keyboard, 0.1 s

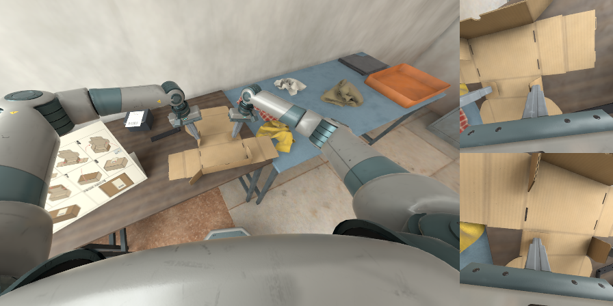R 24 658 550, -26 96 -6, -93 -27 -24, 0. L -166 604 495, 17 99 4, -96 17 -24, 0. Base. Head -6 57. Camera 677, 0 84 55, 100 0 0

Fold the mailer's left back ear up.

L> d5 f10 w2 l1
